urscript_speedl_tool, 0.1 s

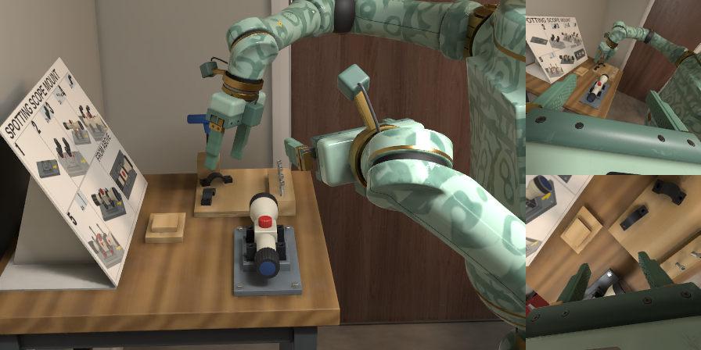R -76 542 1444, -25 97 2, 50 11 86, 76. L 87 339 959, -22 18 96, 96 -10 24, 110. Base. Camera 666, -1 37 93, 100 1 0

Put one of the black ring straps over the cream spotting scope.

speedl(in_tool([0.087, 0.123, 0.102, 0.02, 0.21, -0.93]), a=5) # right
rq_move(80) # right
speedl(in_tool([0.000, 0.000, 0.000, 0.00, 0.00, 0.00]), a=5) # left
rq_move(0) # left
set_base([0.000, 0.000, 0.00])
